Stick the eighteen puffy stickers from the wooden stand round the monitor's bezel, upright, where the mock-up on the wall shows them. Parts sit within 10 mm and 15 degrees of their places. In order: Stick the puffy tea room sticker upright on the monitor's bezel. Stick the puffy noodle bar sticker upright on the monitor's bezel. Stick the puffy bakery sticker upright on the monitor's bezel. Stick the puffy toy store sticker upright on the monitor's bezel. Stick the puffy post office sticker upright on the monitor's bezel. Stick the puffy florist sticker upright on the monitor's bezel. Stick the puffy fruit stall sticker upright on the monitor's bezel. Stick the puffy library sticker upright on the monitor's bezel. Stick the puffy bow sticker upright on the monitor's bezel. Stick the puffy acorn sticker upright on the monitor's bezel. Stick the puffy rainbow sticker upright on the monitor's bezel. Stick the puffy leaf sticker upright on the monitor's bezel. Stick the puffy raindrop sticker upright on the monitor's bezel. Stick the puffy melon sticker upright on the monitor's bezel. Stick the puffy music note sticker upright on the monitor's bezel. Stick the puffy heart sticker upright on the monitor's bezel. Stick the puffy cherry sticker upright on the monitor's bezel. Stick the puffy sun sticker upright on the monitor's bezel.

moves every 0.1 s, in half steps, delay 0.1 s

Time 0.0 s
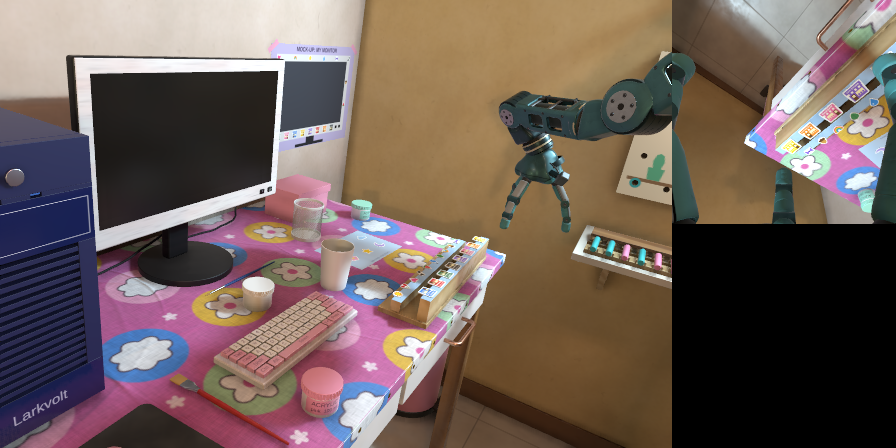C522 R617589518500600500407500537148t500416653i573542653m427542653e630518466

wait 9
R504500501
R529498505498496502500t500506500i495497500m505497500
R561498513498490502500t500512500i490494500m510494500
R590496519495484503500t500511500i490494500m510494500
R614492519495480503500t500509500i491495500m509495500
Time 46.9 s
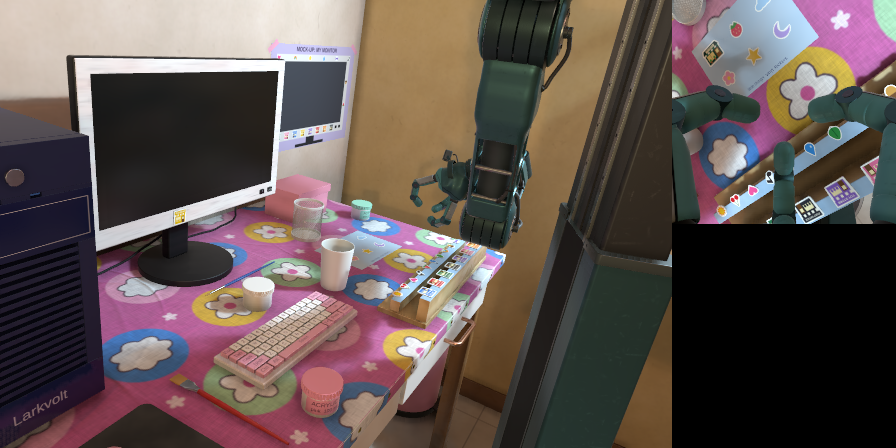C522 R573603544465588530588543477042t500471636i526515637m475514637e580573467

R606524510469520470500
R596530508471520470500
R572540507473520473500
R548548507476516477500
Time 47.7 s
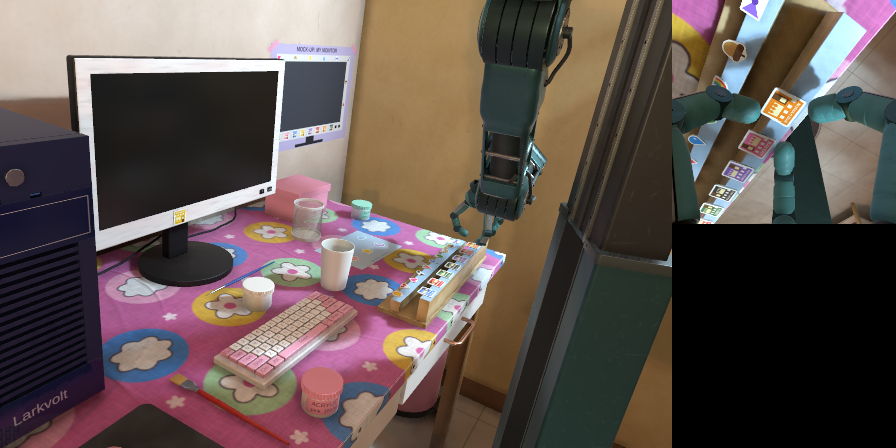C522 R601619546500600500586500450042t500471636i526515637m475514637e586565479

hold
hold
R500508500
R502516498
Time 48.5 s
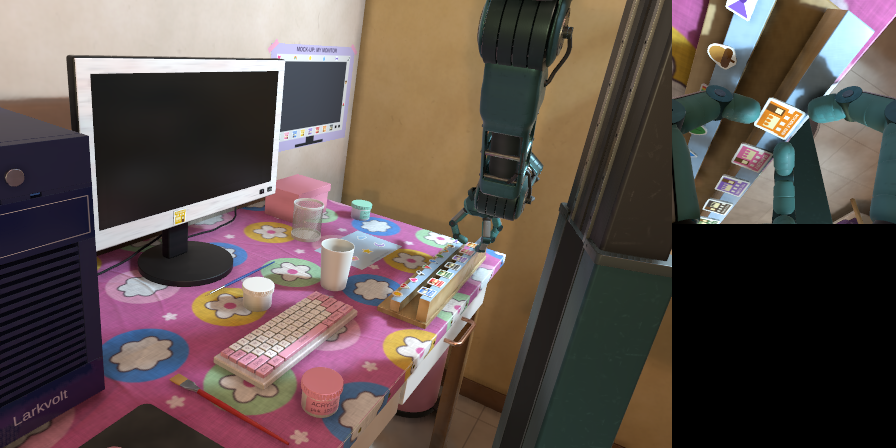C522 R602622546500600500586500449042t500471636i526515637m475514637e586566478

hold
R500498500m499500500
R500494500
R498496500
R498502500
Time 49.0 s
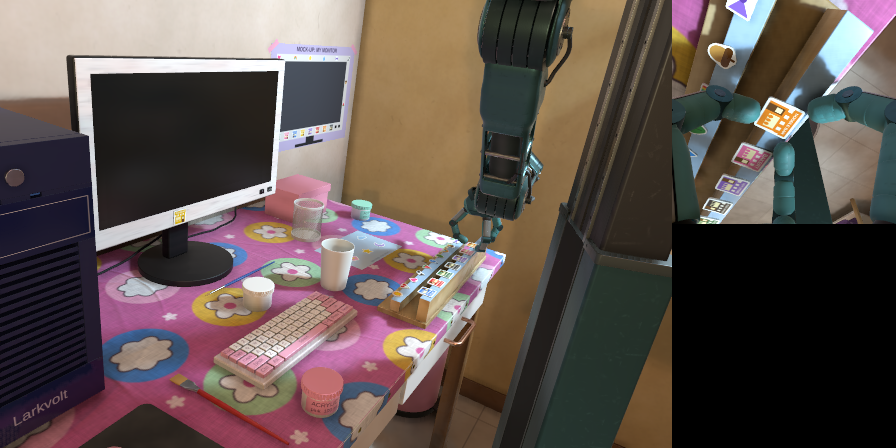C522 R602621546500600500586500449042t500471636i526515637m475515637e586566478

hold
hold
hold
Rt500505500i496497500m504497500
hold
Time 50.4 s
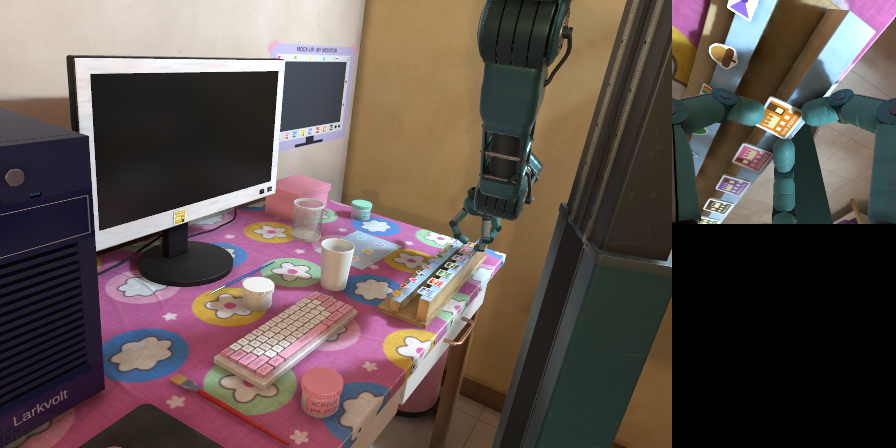C522 R601622546500600500586500449033t500474636i521512636m479512636e586566478

hold
R500496500
R500488500502500500500
R494470501509492498500
R486452499514484492500
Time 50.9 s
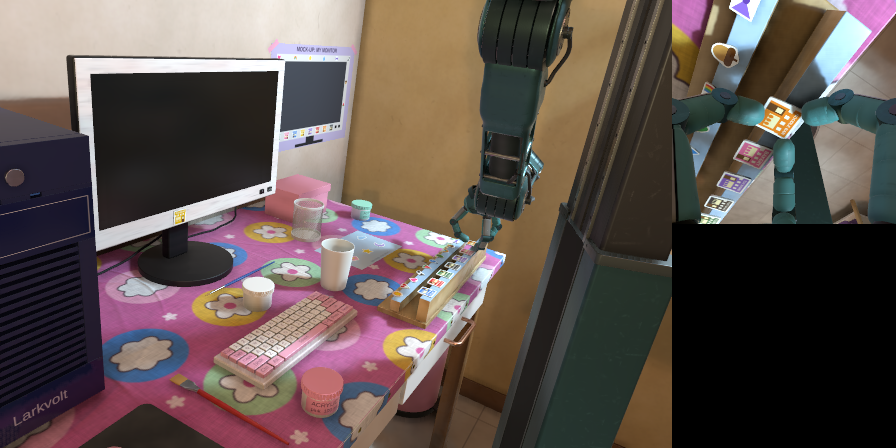C522 R601619546501600503587501451033t500474636i521512636m479512636e585566477

R463444501523472486500
R440444503530462483500
R418456505532458482500
R403468506532458482500
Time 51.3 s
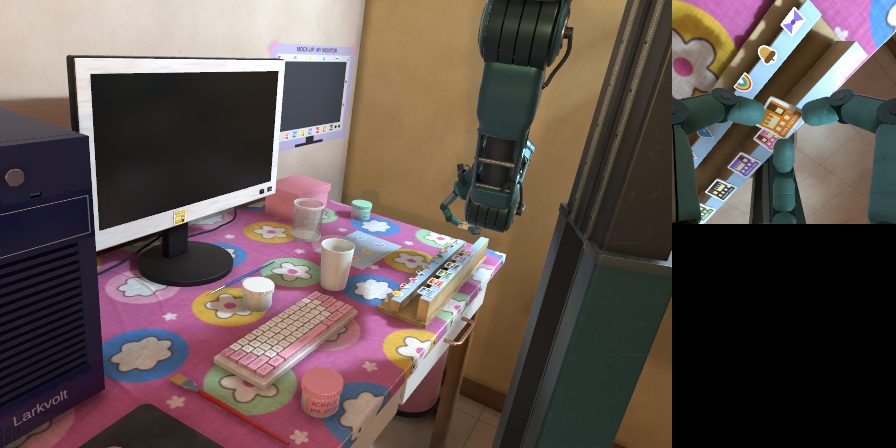C522 R589607547510596525597497475033t500474636i521512636m479512636e577571471

R395476507532458482500
R395480505532458483500
R396482501534456484500
R396484499534456484500
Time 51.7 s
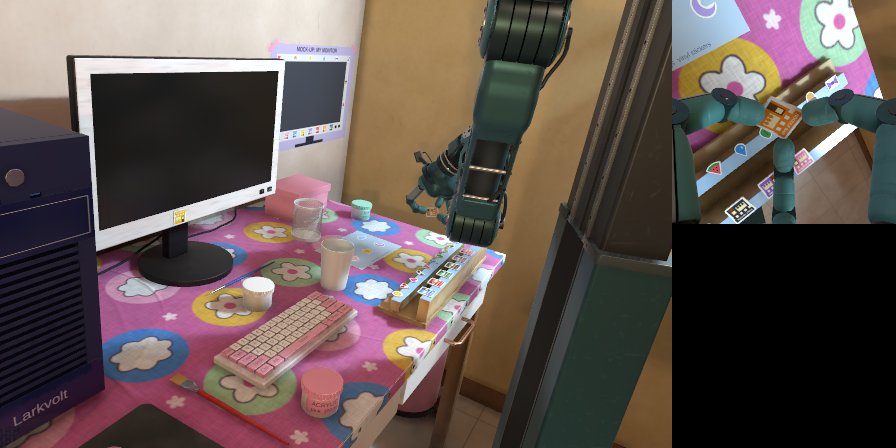C522 R567602549510586551599485505033t500474636i521512636m479512636e568576461

R395484497534458484500
R395484495533458486500
R396486493535458486500
R396486489535458486500
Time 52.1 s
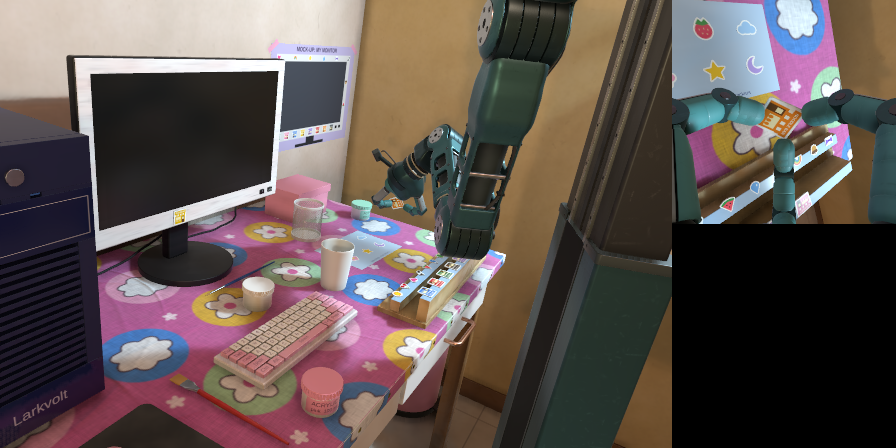C522 R543598549500569573590469529033t500474636i521512636m479512636e563578451

R397486485535458486500
R397486483535458484500
R398486481535458484500
R398486479535458484500
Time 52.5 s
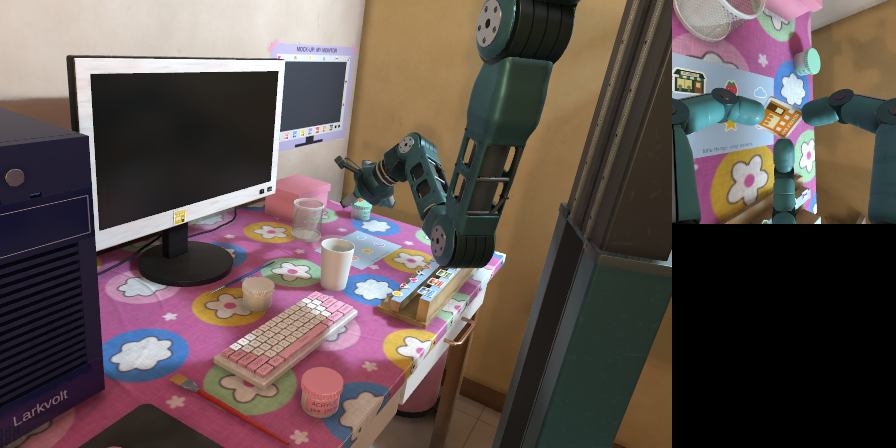C522 R520594546482548586573449544033t500474636i521512636m479512636e561579445

R400488477535458484500i498499499m502499499
R401488475537460485500
R401488473537460485500
R402488472537460485500
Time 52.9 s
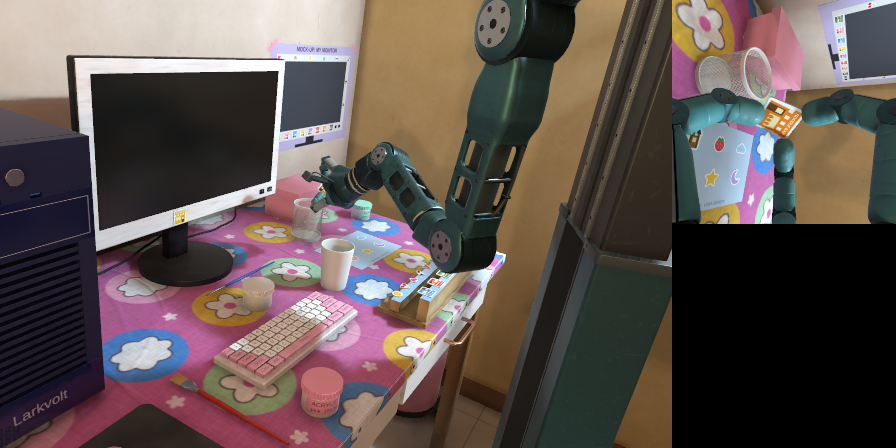C522 R497591540460527588552428546033t500474636i521512636m479512636e561579442

R404492470538460483500
R406498468540460483500
R409506467540460481500
R413514464541462479500
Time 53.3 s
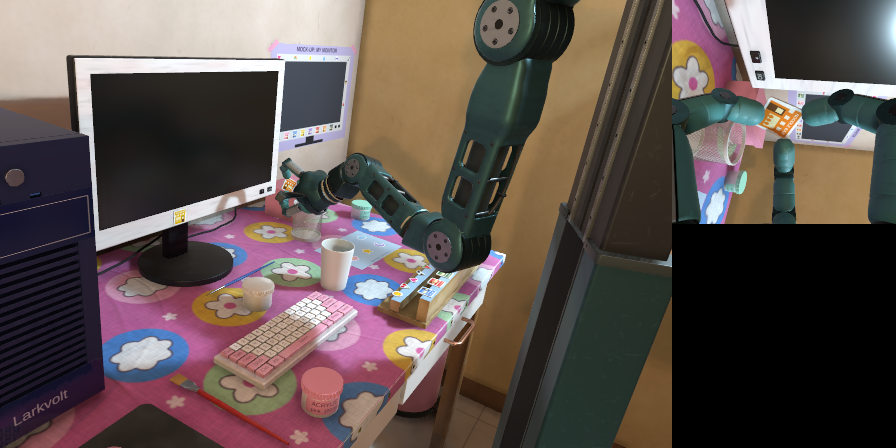C522 R476590533438509578528410534033t500474636i521512636m479512636e558579444

R419520465539464479500
R426526472536468480500
R434530484532472482500
R444530496528476483500
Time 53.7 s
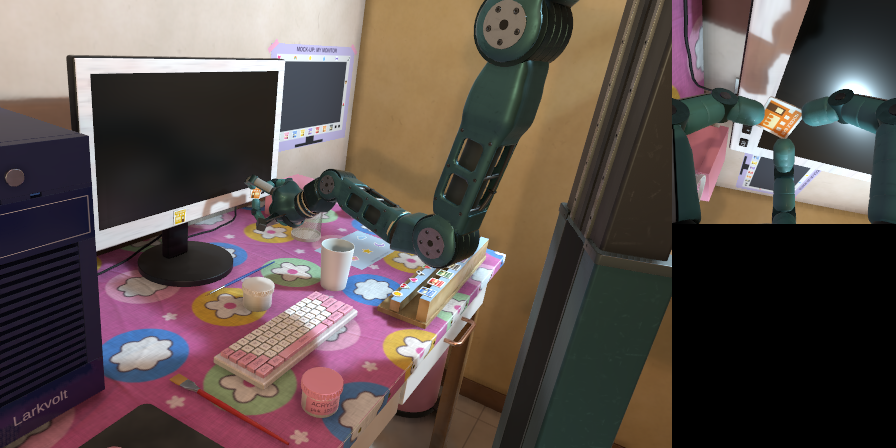C522 R459595527421501562508401511033t500474636i521512636m479512636e553578447

R458526506521480486500
R470522509514486490500
R484512507
R496502501500498498500
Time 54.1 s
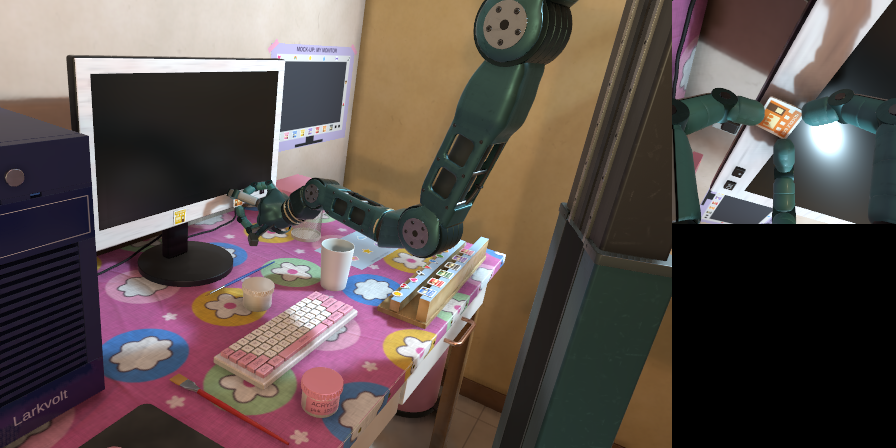C522 R452600528415500553500400500033t500474636i521512636m479512636e548577452

hold
hold
R496502501
R493502503
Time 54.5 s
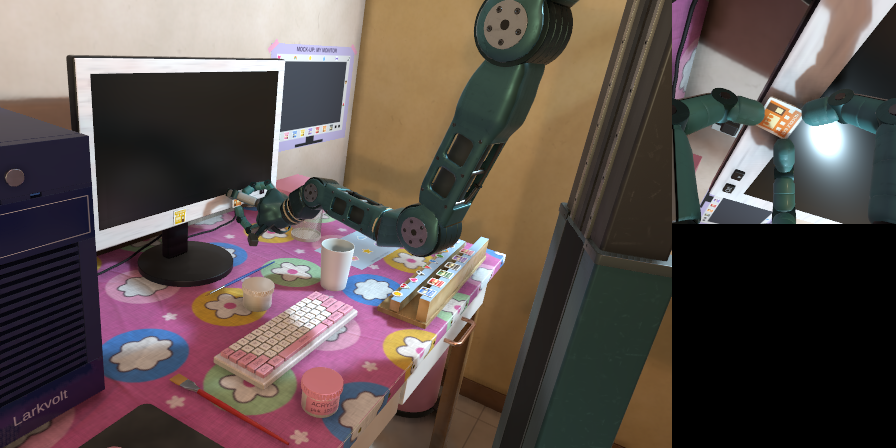C522 R451600528415500553500400500033t500474636i521512636m479512636e548577452

R493500503
hold
hold
hold
Rt500504498i495497498m505497498
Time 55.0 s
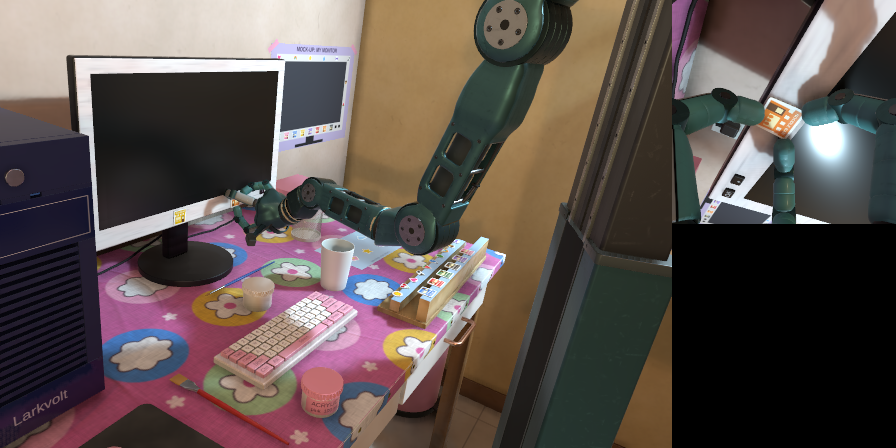C522 R450600528415501553500400500033t500474636i521512636m479512636e547576453

Rt500507496i492495496m508495496
R498500500t500508496i490494495m510494495
R496500501
hold
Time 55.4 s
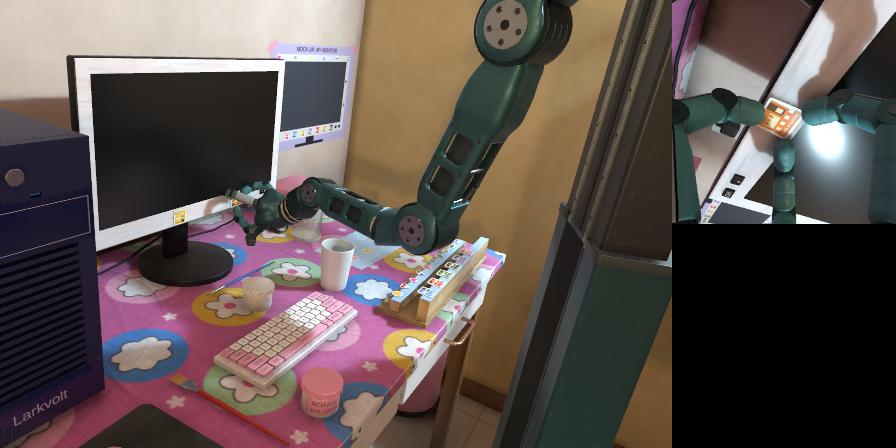C522 R450600528415501553500400500033t500474636i521512637m479512637e547576453

Rt500508495
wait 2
R496500501t500504498i495497497m505497497
Rt500500501i499500500m501500500
Rt500499500i501500500m499500500
Rt500498500i502501500m498501500
hold
Rt500500499
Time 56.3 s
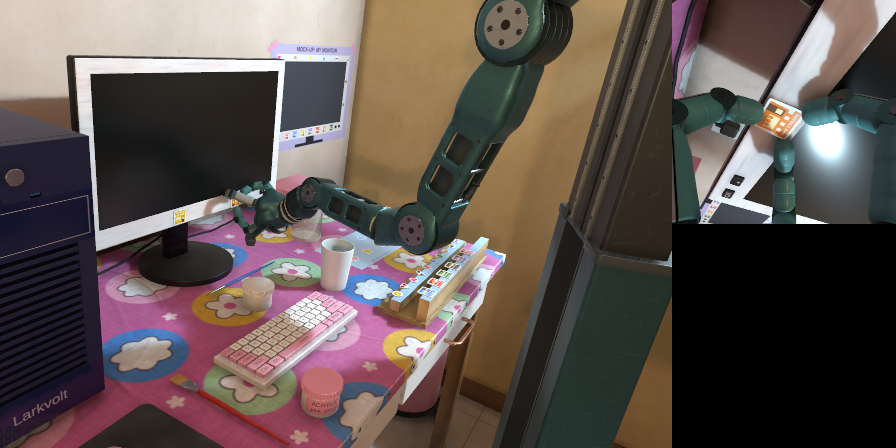C522 R450600528415500553500400500035t500472636i522513636m478513636e547576453

R498500502t500501500
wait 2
R500500502i502501501m499501501
R500500500
Ri502501502
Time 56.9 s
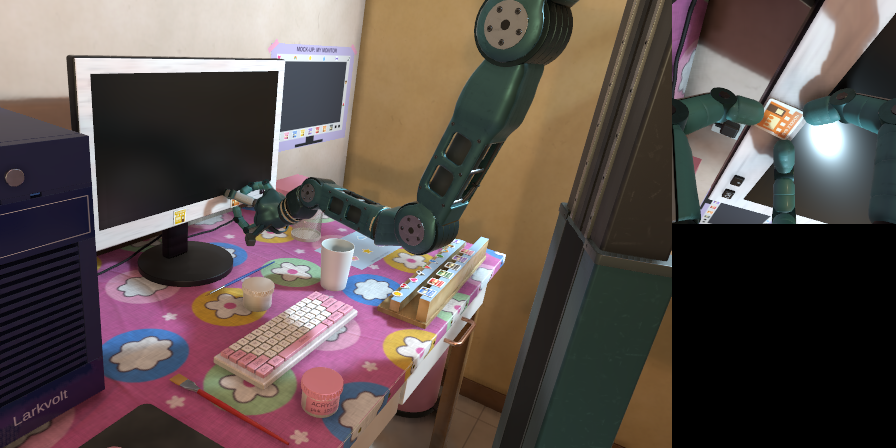C522 R450600528415500553500400500036t500473636i523513637m478513637e547576453

hold
Rm499501501
hold
R500500500t500498500i503502501m498501500
R505500497
R516494493497504504500t500498500i503502501
R530482489488512508500i501501500m499501500
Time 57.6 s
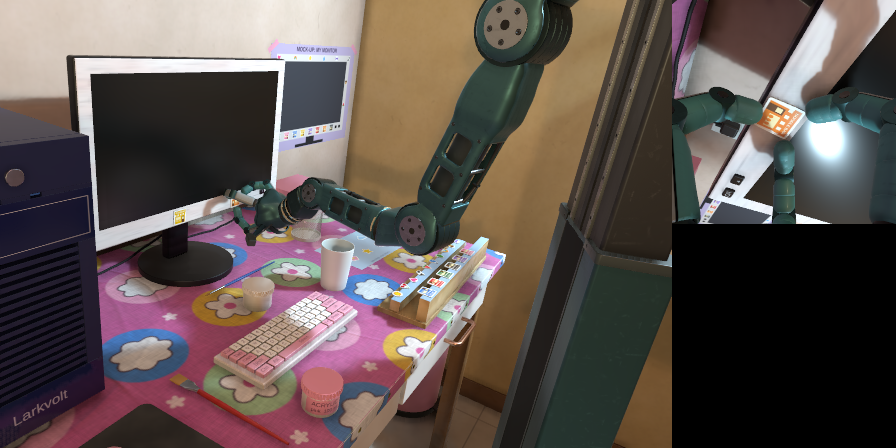C522 R451600528415500553500400501040t500472636i525514638m476514637e548577452

R547472490479520512500i500500499
R562464497470528517500
R571466511463534522500
R575472522459536523500
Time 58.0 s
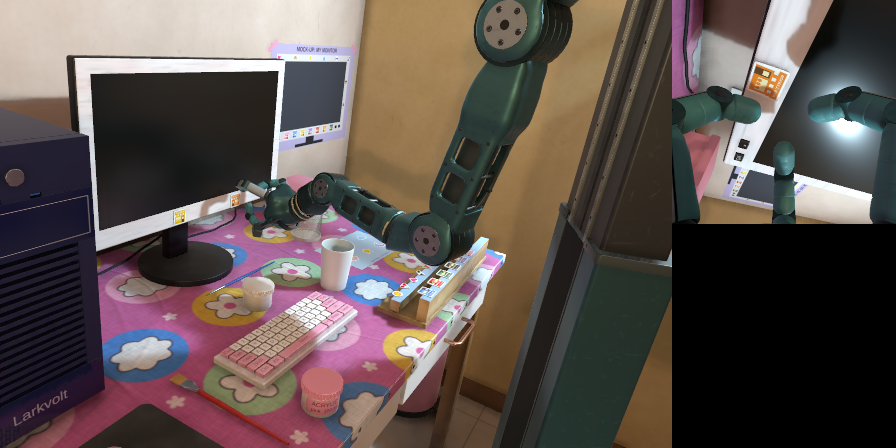C522 R463593527425503567512402518041t500471636i525515637m475514637e555579445

R578482527457536523500
R582490528457538523500
R587496526459540521500
R591502523460540519500
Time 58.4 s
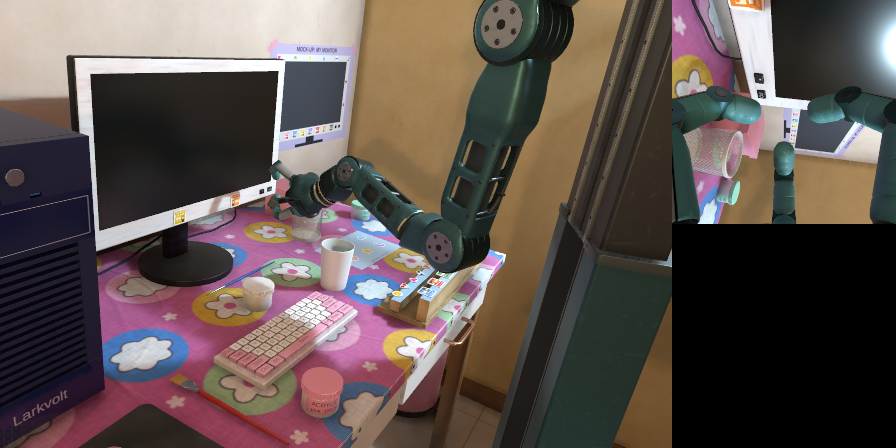C522 R481590533445516582536416540041t500471636i525515637m475514637e560579442

R594508520460538519500
R594514518462538517500
R595514516464540518500
R597514514462540517500
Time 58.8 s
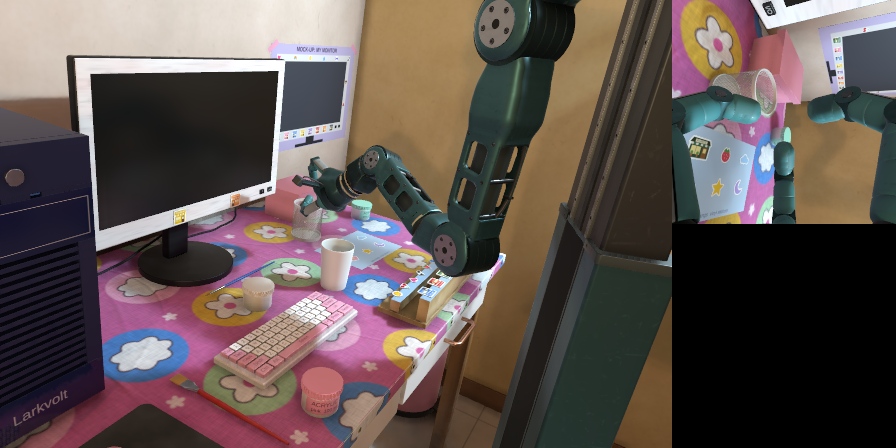C522 R502593537467535587560436549041t500471636i525515637m475514637e562579440

R599514512463540515500
R598514510465540516500
R598514508465542516500
R599512506465542514500
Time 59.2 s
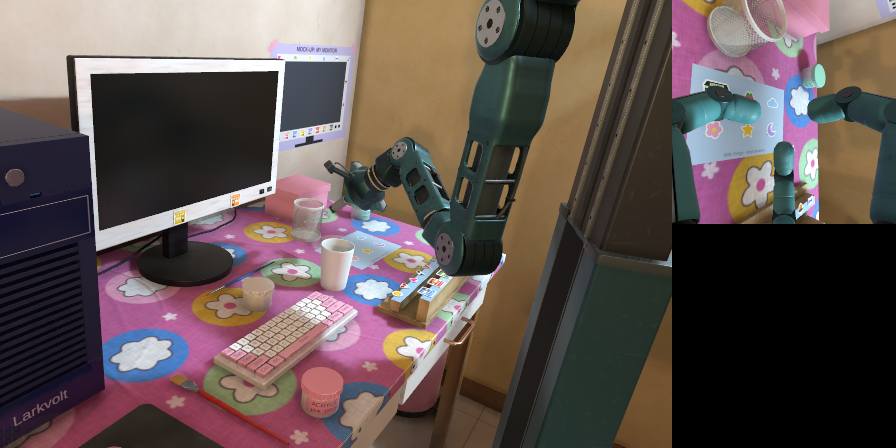C522 R524597539486556581581459542041t500471636i525515637m475514637e563579441

R599514504465542514500
R599512502465542516500
R600514500465542516500
R600514498467542514500
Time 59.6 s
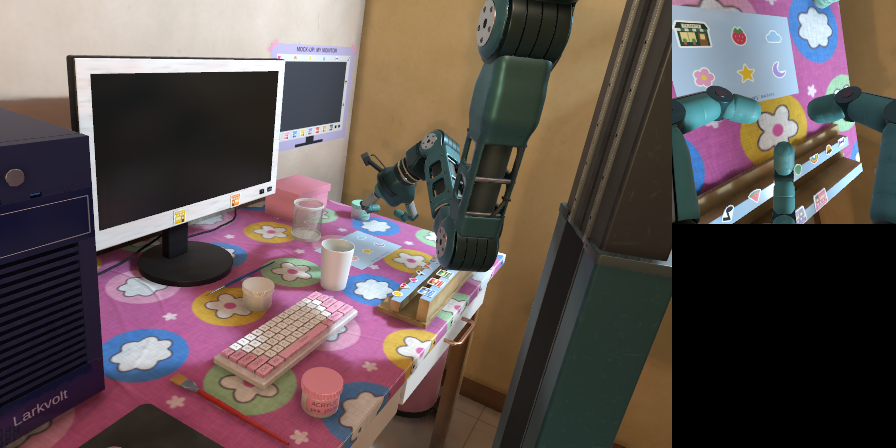C522 R547600539502576565595478523041t500471636i525515637m475514637e564579447

R601514494467544514500
R601514494465544514500
R601514494465544514500
R601514492467544514500
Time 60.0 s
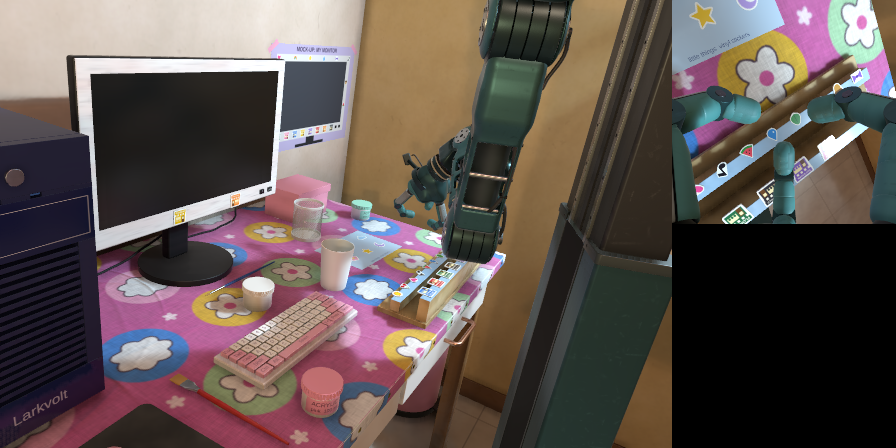C522 R569604538509591541600492495041t500471636i525515637m475514637e569577456

R595518491469542515500
R585524491468540517500
R567534492471536515500
R547544497475532512500
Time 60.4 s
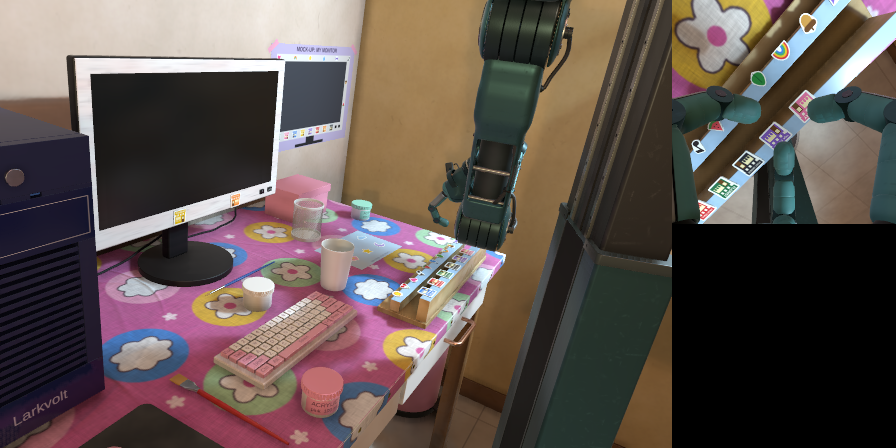C522 R589609535506599515594500465041t500471636i525515637m475514637e577574464

R529546499480524509500
R516542499484518507500
R506530499491510504500
R502514500498504502500
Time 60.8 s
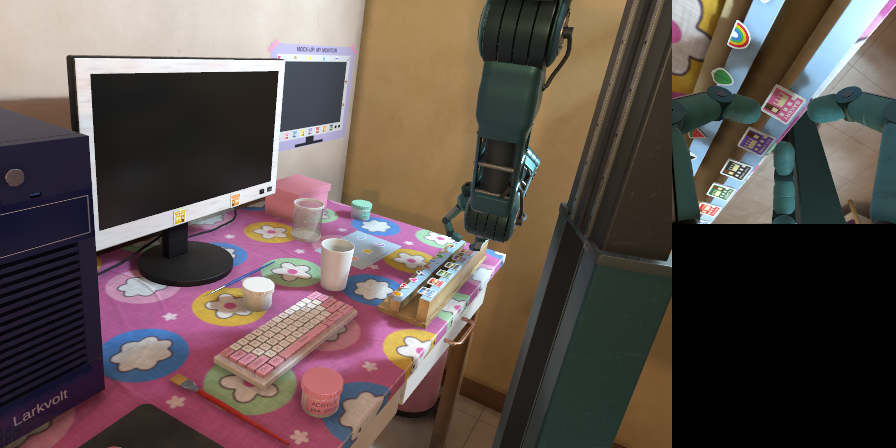C522 R594618534500600500586500450041t500471636i525515637m475514637e580572467

hold
hold
hold
R500508500
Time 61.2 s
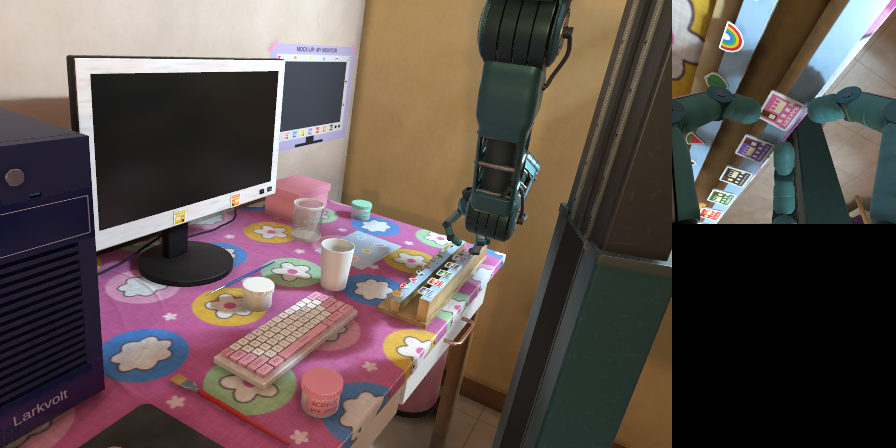C522 R594619534500600500586500449041t500471636i525515637m475514637e580572467

R500516500
R500516500
R500510500
hold
